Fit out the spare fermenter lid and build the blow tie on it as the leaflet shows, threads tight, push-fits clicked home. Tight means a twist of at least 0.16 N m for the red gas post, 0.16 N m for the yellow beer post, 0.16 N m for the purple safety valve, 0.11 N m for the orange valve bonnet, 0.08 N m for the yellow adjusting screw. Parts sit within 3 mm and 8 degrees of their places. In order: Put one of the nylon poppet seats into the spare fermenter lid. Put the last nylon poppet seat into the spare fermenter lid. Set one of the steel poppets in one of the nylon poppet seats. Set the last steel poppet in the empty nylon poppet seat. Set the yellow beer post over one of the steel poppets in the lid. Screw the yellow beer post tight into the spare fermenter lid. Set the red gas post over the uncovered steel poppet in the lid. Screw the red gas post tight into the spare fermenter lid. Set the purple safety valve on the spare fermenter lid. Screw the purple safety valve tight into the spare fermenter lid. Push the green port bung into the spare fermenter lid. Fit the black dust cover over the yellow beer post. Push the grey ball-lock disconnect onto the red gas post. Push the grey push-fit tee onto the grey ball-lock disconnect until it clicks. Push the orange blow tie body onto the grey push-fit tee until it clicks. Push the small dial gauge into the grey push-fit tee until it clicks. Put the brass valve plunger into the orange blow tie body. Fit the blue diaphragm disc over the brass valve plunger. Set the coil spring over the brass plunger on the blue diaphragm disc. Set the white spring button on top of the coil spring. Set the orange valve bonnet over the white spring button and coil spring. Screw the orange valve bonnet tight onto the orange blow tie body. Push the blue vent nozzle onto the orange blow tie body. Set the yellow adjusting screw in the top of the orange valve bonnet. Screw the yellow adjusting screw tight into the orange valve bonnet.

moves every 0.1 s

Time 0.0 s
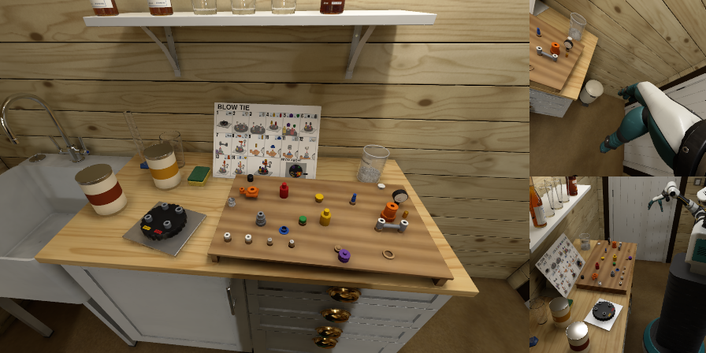C537 R646567288500600500536500593096t515488623i521606624m504606625r487607622l472604602e626564200 E521536

R499498501
R499495501e500497499
R499488501e500493501
R498479501e500487504
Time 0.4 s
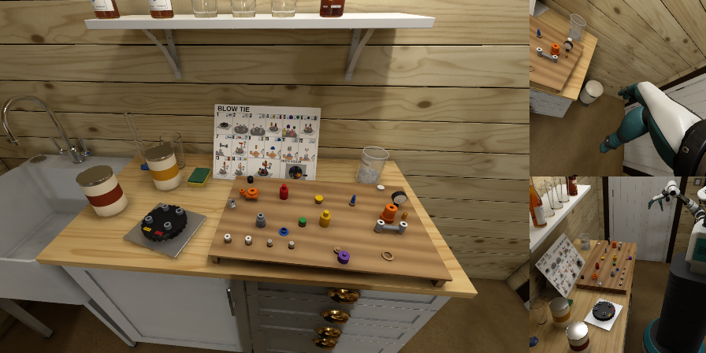C537 R646567288500600500536500593096t515488623i521606624m504606625r487607622l472604602e626566201 E521536

R498472501e500487510
R499470502e500489515
R499472502e499488514
R499476502e499484507
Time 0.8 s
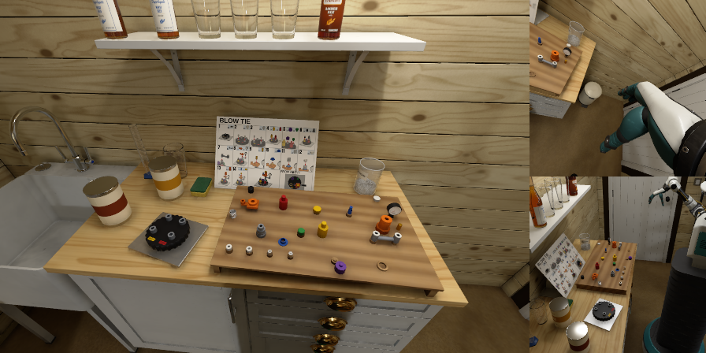C536 R647566289500600500536500593096t515488623i521606624m504606625r487607622l472604602e626572208 E521536

R499482502e499477495
R499489501e499479489
Re500488491
hold
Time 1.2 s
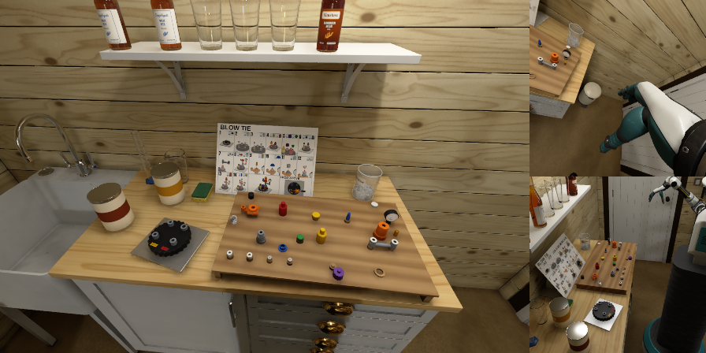C536 R647568290500600500536500593096t515488623i521606624m504606625r487607622l472604602e626570206 E521536

R498499501
hold
hold
hold
Ri501500500r500495501
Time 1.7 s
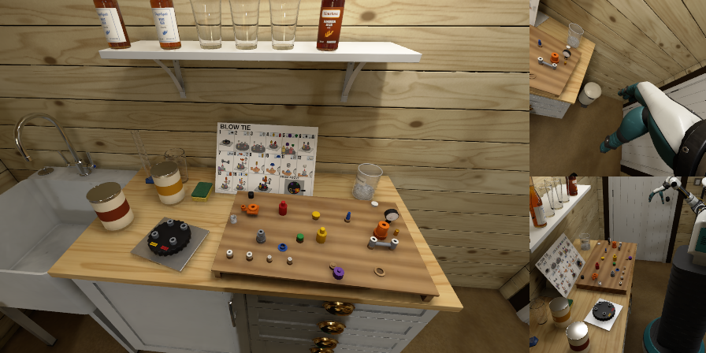C536 R647568290500600500536500593096t515488623i521606624m504606625r487607622l472604602e626570207 E521536

Rm501500500r500472499l501485506
Ri502500500m502500500r501440477l505454502
Rr502443452l507438477
Rr506470449l506455454
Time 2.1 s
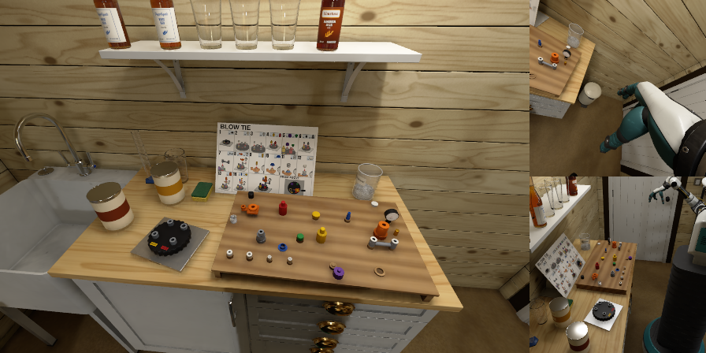C536 R647568290500600500536500593096t515488623i523605624m506606625r489546597l474555602e626570207 E521536

Rr502494470l504484459
Rr500500489
Rl501500495
Rl501501498 E495501
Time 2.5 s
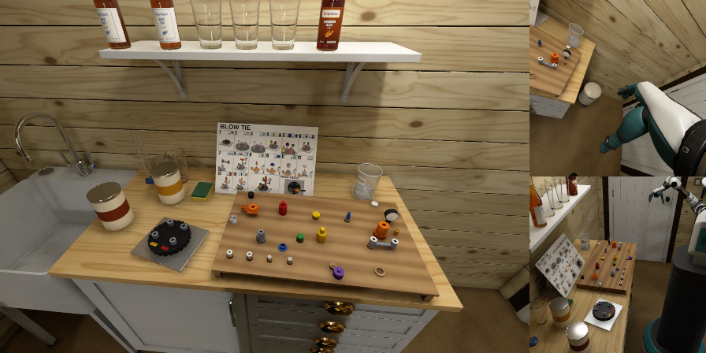C536 R647568290500600500536500593096t515488623i523606624m506606625r490540567l478538561e626570207 E521536

E474507
E442516
E408525
E385532
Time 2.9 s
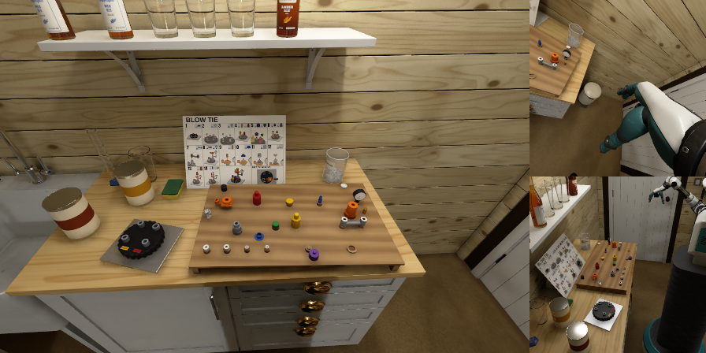C539 R633566317500600500518500598096t515488623i523606624m506606625r490540566l479539560e628569231 E510539

E378534
E390531
E418523
hold
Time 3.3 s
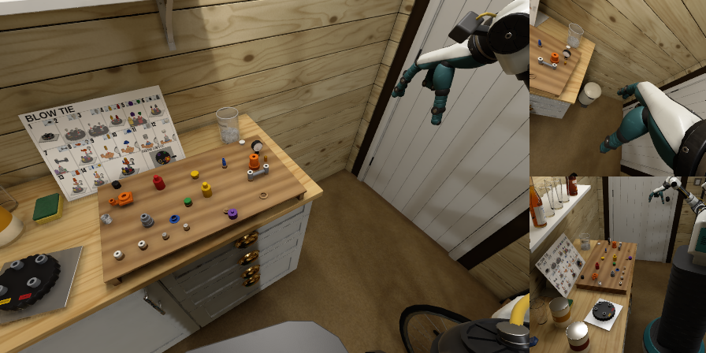C547 R578564368500600500471500596096t515488623i523606624m506606625r490540566l479539560e613566289 E483547

hold
hold
hold
hold
hold
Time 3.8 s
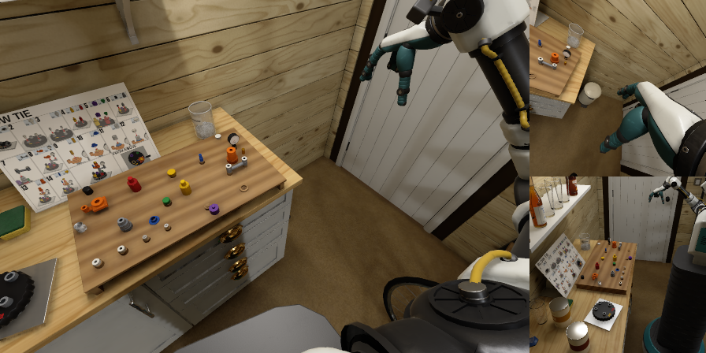C548 R568563373500600500464500593096t515488623i523606624m506606625r490540566l479539560e609566298 E479548

hold
R499496500t500510501i500486501m500489500
R499494500t500512501i500485501m500488500
R498495500t500514501i500488500m500488500
Rt500512500i501489500m500488500
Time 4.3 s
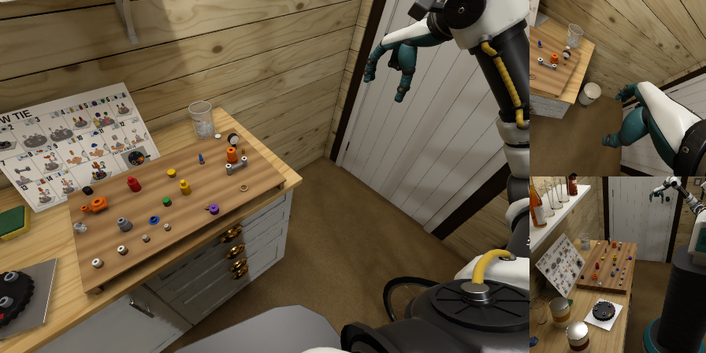C548 R568562373500600500464500593077t515500624i523591625m506594625r490540566l479539560e607567299 E479548

Rt500512500i501488500m500488500
Rt500512500i500488500m500488500
Rt500511500i500488500m501488500
Rt500510500i500489500m501488500
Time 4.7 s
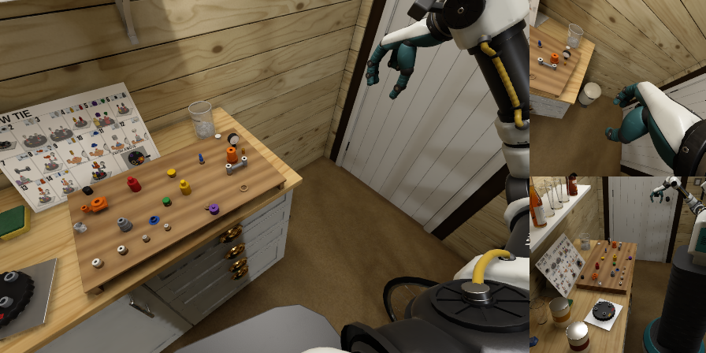C548 R568562373500600500464500593047t515515625i524575626m506579625r490540566l479539560e607567299 E479548

Rt500509500i500495500m500493500
R497496499t500504500i500497500m500495500
Rt500503500m500496500
Ri500498499m500498499
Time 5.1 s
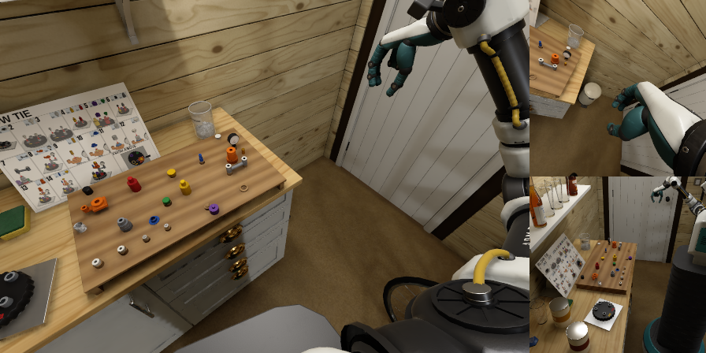C548 R568562373500600500464500593032t515523625i524569626m507570625r490540566l479539560e607568300 E479548

Rt501512497i499494498m500494498r500501498l500500498
Rt500503500i500499500m500499500r499500500l500500499
Rt500508498i499497500m500496499r500500499l500500499
Rt499496501i500503501m500502501r500500501l500500501 B500501501
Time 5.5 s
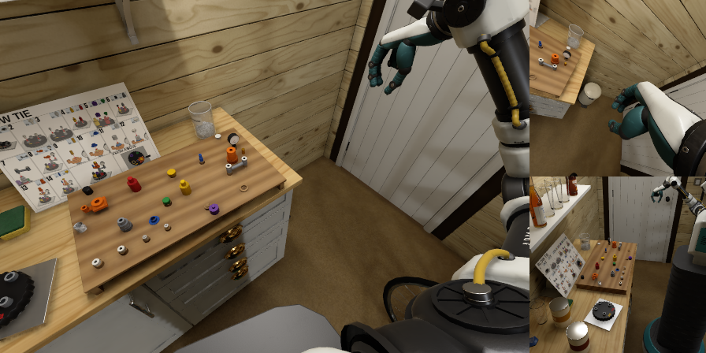C548 R568562373500600500464500593022t515529624i523566625m507566624r490540565l479539559e607568300 E479548

B499506505
Rt500495501m500503501 B498515512
B497524520
B497533528
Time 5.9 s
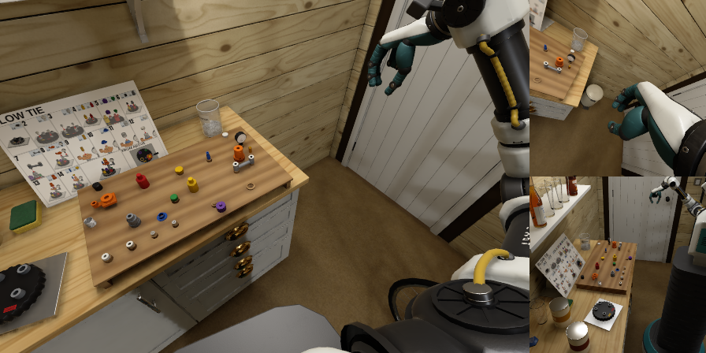C548 R567562373499600500464500593027t515526624i523568625m507568625r490540566l479539560e604568300 E479548

B495541535
B494548540
B493554545
B492559549
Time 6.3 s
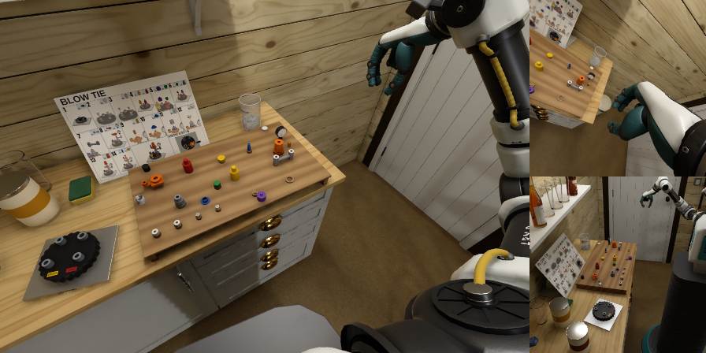C548 R567562373500600500464500593028t515526624i523568625m507568625r490540566l479539560e605568300 E479548

B491561552
B491564554
B491565556
B490565555
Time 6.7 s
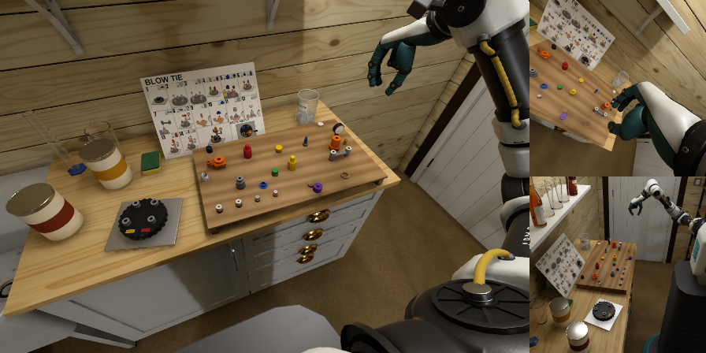C548 R567562373500600500464500593028t515526624i523568625m507568625r490540566l479539560e607568300 E479548

B490565554
B491563553
B492559550
B493554546
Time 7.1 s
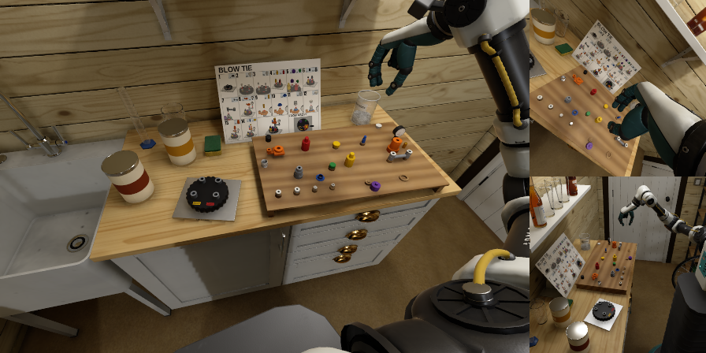C548 R568562373500600500464500593028t515526624i523568625m507568625r490540566l479539560e608568300 E479548

B494548541
B495541535
B496534529
B497525521
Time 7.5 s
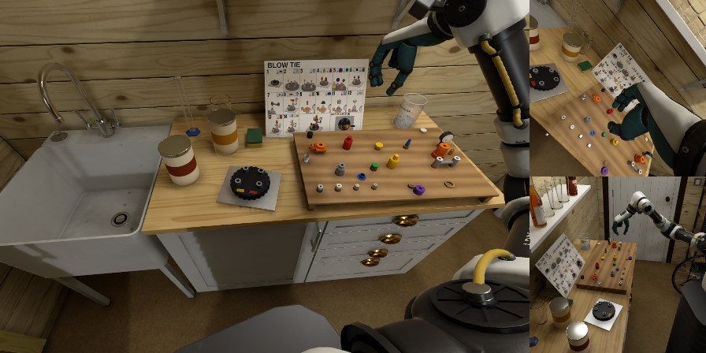C548 R569562373500600500464500593028t515526624i523568625m507568625r490540566l479539560e608567300 E479548

B498516514
B499508506
hold
hold
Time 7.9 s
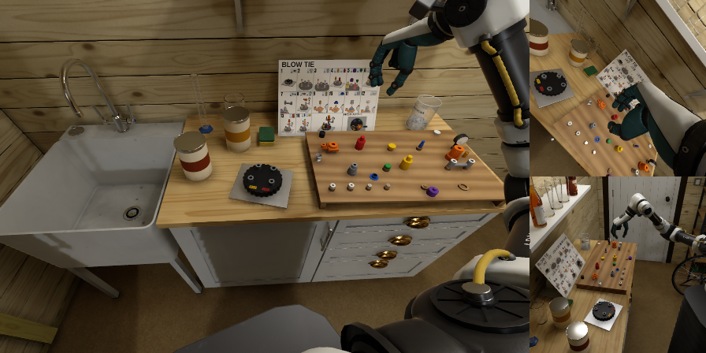C548 R569562374500600500464500593028t515526624i523568625m507568625r490540566l479539560e608567300 E479548

hold
hold
hold
R496497499
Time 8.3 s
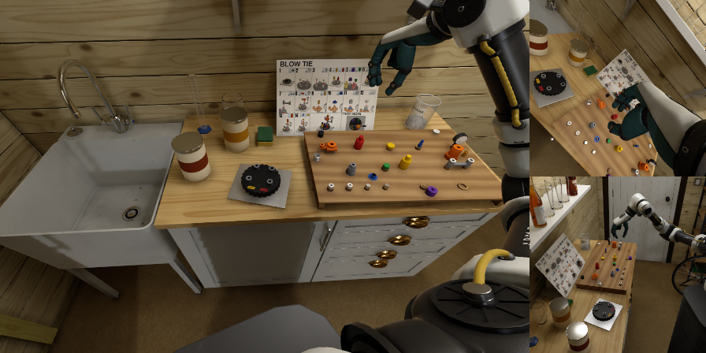C548 R567562373500600500464500593028t515526624i523568625m507568625r490540566l479539560e606568300 E479548

hold
hold
R498503502500502500500
R497511504500504500500
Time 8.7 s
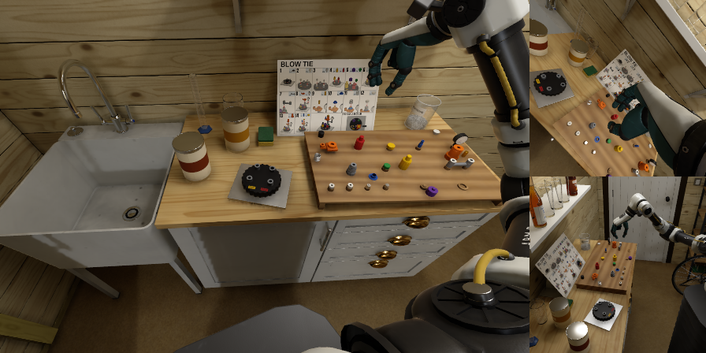C548 R568562373500600500465500594028t515526624i523568625m507568625r490540566l479539560e606568300 E479548

R494528507500509500500
R493542509500514500500
R494552508500517500500
R495554505500517500500
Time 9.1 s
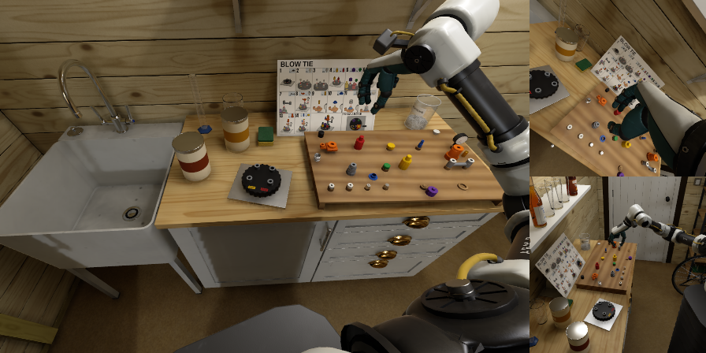C548 R566578377500600500482500598028t515526624i523568625m507568625r490540566l479539560e609572295 E479548

R497554500500516499500
R498554496501516500500
R500554494501516500500
R501554492500515500500
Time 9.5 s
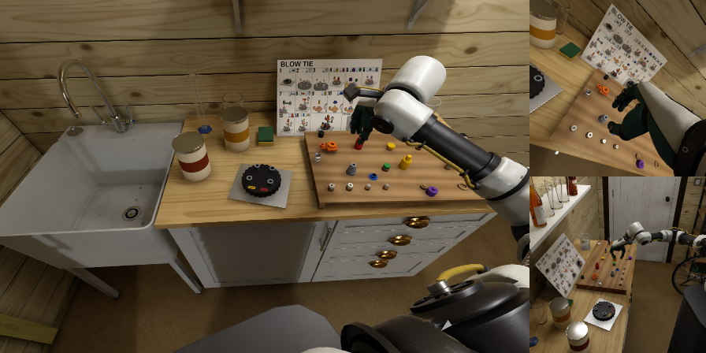C548 R566601376500600500505500600028t515526624i523568625m507568625r490540566l479539560e611578288 E479548

R502555491500512500500
R505554491500509499500
R508550491500507499500
R508546491500506500500
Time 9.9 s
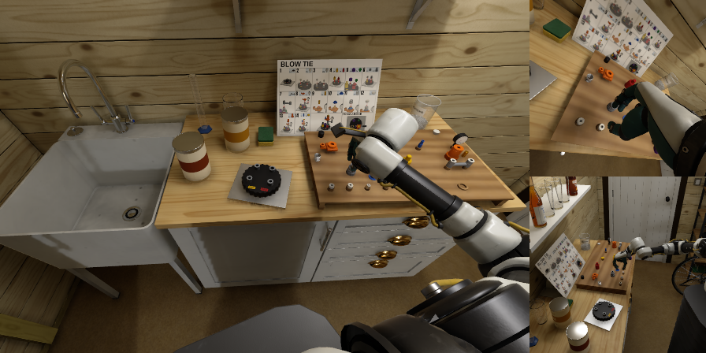C548 R568624372500600500519500598028t515526624i523568625m507568625r490540566l479539560e606595281 E479548

R506538493500504500500
R502528496500503500500
R499515499
hold
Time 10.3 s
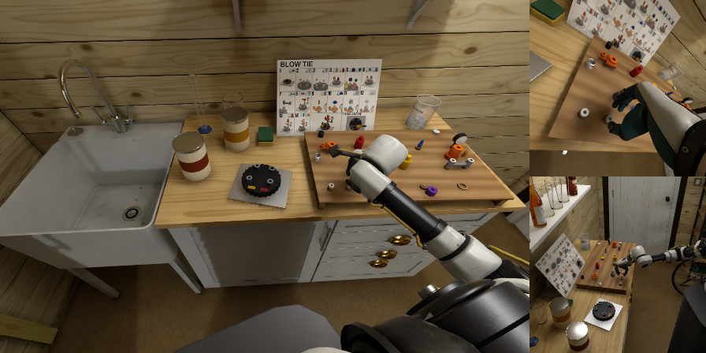C548 R570636370500600500524500597028t515526624i523568625m507568625r490540566l479539560e602604276 E479548

R499499500
hold
hold
hold
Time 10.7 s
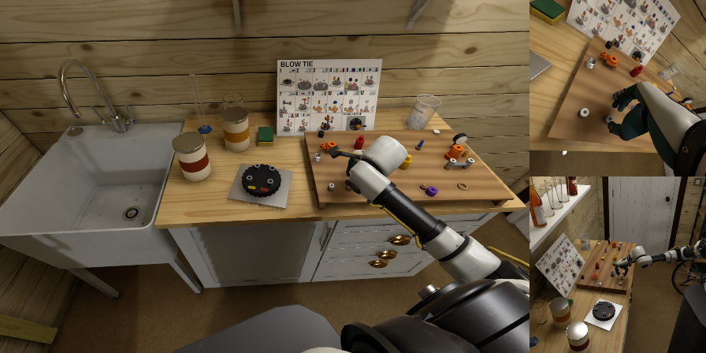C548 R570637370500600500524500597028t515526624i523568625m507568625r490540566l479539560e602604275 E479548

R500503499
R501508498
R500512497
R499512498t500505500i500495500m500495500
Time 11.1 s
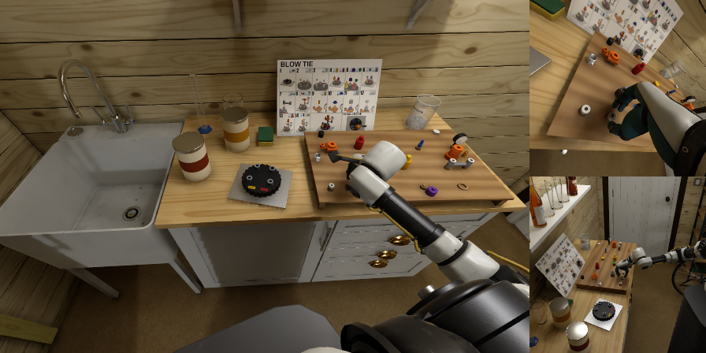C548 R571640370500600500524500597027t515526624i523568625m507568625r490540566l479539560e601605274 E479548

R499509499
R499505500i500495500m500495500
Rt500504500i500495500m500495500
Ri500495500m500495500
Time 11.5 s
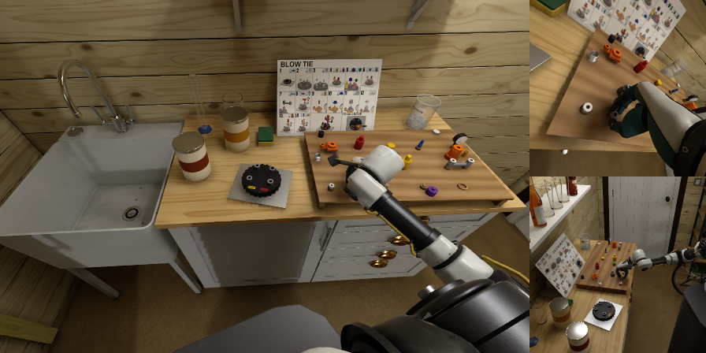C548 R571643369500600500524500597014t515532624i523561625m507561625r490540566l479539560e600607273 E479548

Rt500504500i500495500m500495500
Rt500504500i500495500m500495500
Rt500501500i500499500m500499500
Rt500504499i500498499m500497498r500500499l500500499
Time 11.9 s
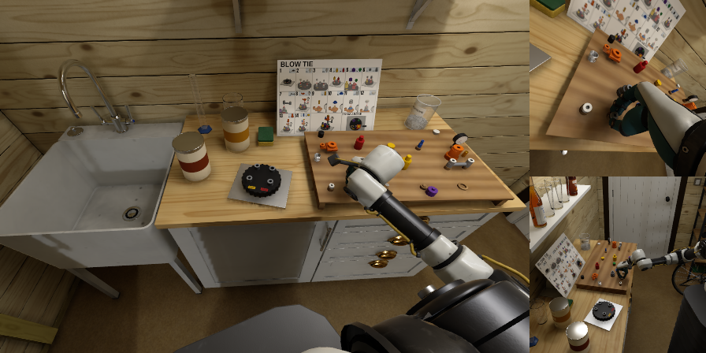C548 R571643370500600500524500597011t515532625i524558626m507559626r490540566l479539560e600607273 E479548

Rt501509497i499496498m499495497r500500497l500500497
Rt501511497i499494498m499494497l501500497
R499494500r500500497
R499489499t502510497i499493498m500492497r500500497l501501498
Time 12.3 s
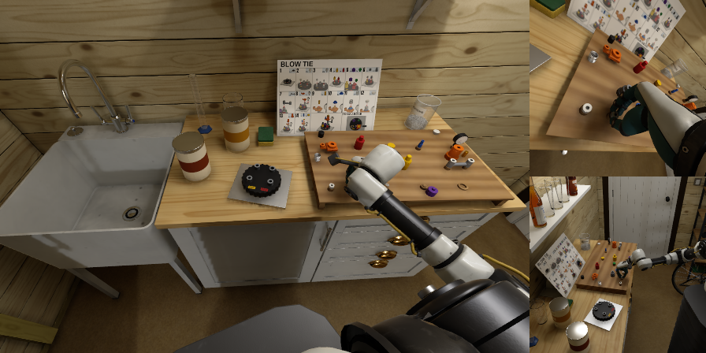C548 R571642370500600500524500597008t515535624i524558626m506558625r490540563l479540557e600607273 E479548

R499484499r500500497l500500498
R499483500m500495498r500500497l500500498
R499482500r500500497l500500498
R498484500
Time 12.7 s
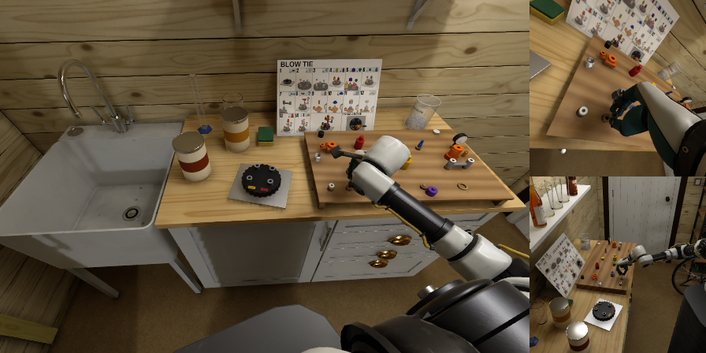C548 R571635370500600500524500597008t515534624i524557626m506557625r490540559l479540554e605600275 E479548

R498490500r500501498l500501498
hold
R499498500
Rr499501499l500501499
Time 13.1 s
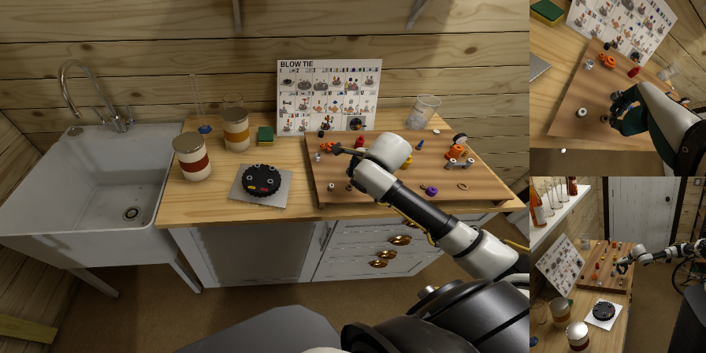C548 R571634370500600500524500597008t515534624i524557626m506557625r490541557l478541552e606598276 E479548

hold
R493499501500498500500
R484499502500495500500r500501499l500500499
R472498504500490500500
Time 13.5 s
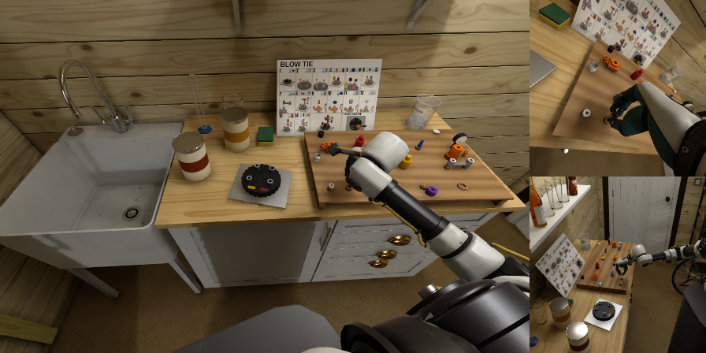C548 R567634370500600500519500598008t515534624i524557626m506557625r490542556l478542551e603602276 E479548

R461498506500485500500
R454497507500482500500
R451498507500481500500
R451497507501481500500
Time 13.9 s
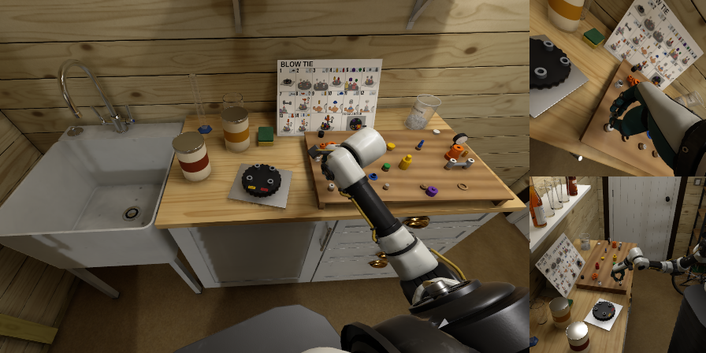C548 R549633373499600500494500600008t515534624i524557626m506557625r490542556l478542551e582618281 E479548

R452497507501481500500
R452497507501481500500
R452498507500481501500
R452498507500481501500
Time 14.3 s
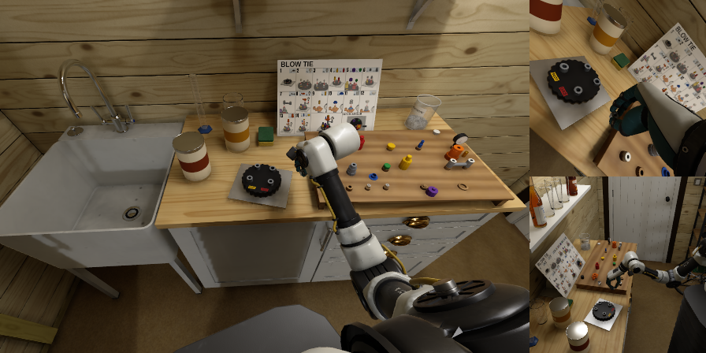C548 R530633376499600500467499595008t515534624i524557626m506557625r490542556l478542551e560624287 E479548

R452497507500481500500
R452497506501481500500
R453496506501481500500
R452497506501481501500i498493497r500501500
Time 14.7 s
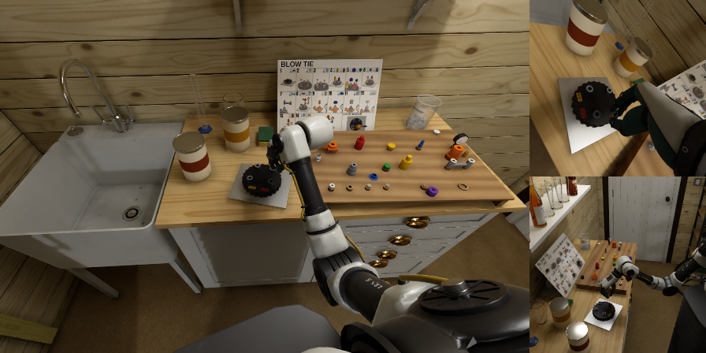C548 R510632379499600500443499582008t515534624i524557626m506557625r490542556l478542551e542624292 E479548

R453497506501482501500
R457497505500482501500
R465497504500483500500
R474501503501487500500
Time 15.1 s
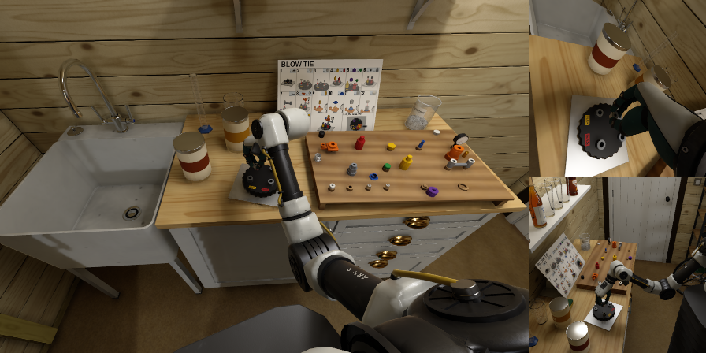C548 R494632382498600500424499565008t515534624i524557625m506557625r490543556l478542551e529619297 E479548

R482508501
R489509500
R495505499
hold
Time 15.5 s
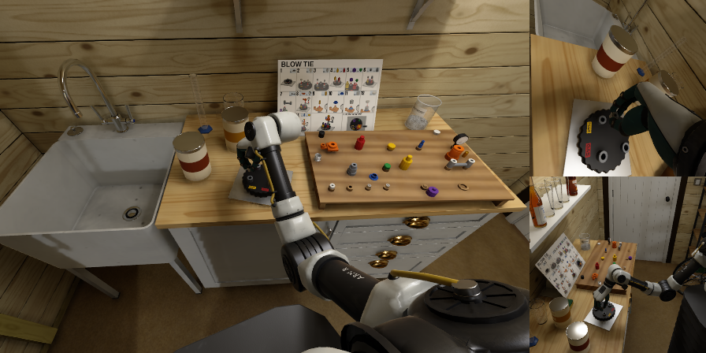C548 R490635382498600501423498563008t515534624i524557625m506557625r490543556l478542551e525618297 E479548

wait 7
R500498498
hold
R500498498
hold
hold
R499504494500500499500
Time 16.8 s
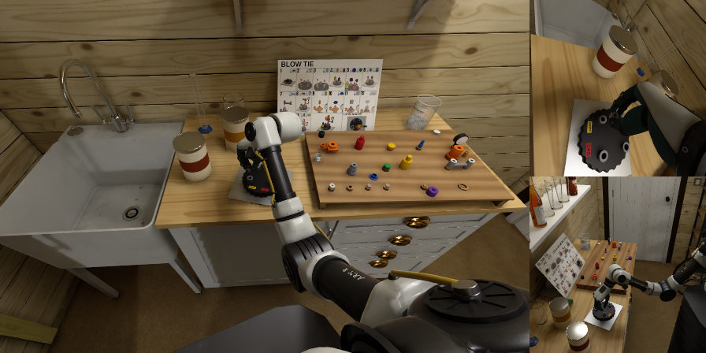C548 R491635382498600501423498563008t515534624i524557625m506557625r490543556l478542551e525618297 E479548

R499509491t501511497m500497499
R499510492500500499500
R500508496501500499500
R500505499
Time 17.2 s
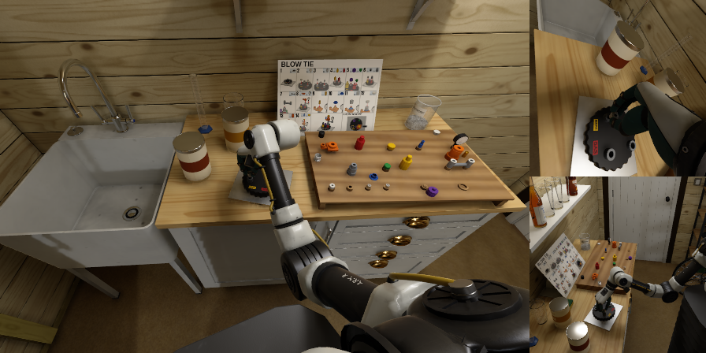C548 R491639380499600501423499563008t515534624i524557625m506557626r490543556l478542551e525620294 E479548

R499503499
R499501499
R499501498
R500501499
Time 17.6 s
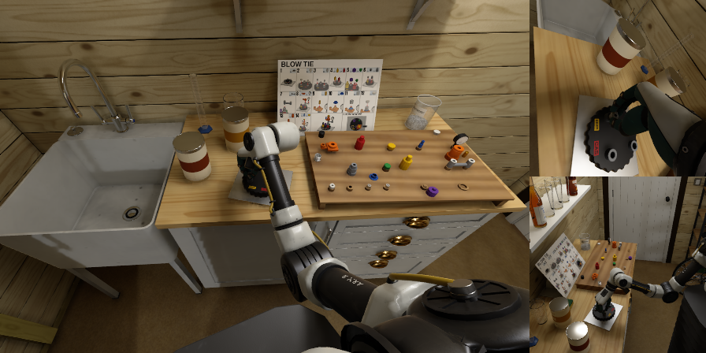C548 R491641380499600501423499563008t515534624i524557625m506557626r490543556l478542551e525620293 E479548

R500501499
hold
hold
hold
R499502499
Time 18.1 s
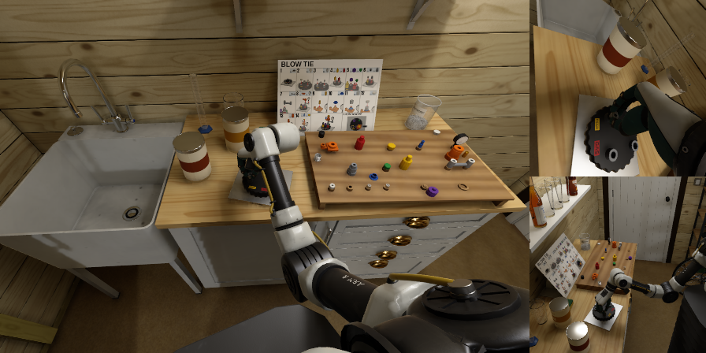C548 R491641380499600501423499563008t515534624i524557625m506557626r490543556l478542551e525621293 E479548

R499505498t502508497i499495498
R499505498t501503499i499498499m500499499
Rt500499500i500501500m500501500
Rt500497500i500503500m500504500
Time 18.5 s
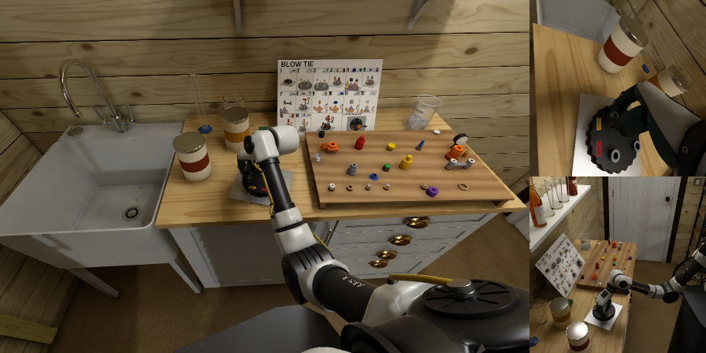C548 R490643380499600501423499563010t515533624i524558625m506557625r490543556l478542551e525621293 E479548

Rt500495500i500505500m500506501
Rt500492500i500510500m500511500r500498503l501499504
R500497499t500495500i500507500r500499503l500499503
R502489498t500498500m500504500r500498506l501498506
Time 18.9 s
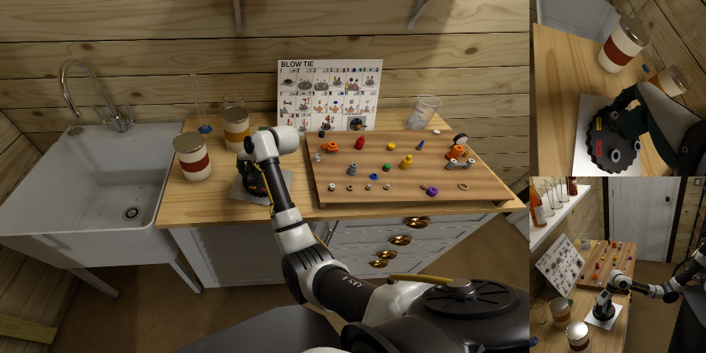C548 R491643380499600501423499563026t515526624i524567625m506568625r490542559l478541553e525621293 E479548

R507480498t500499500i500501500m500501500r500499504l500499503
R521479496500499500500i500501500l500500503
R536484493r500500502l500500502
R547491491499498500500r500500502
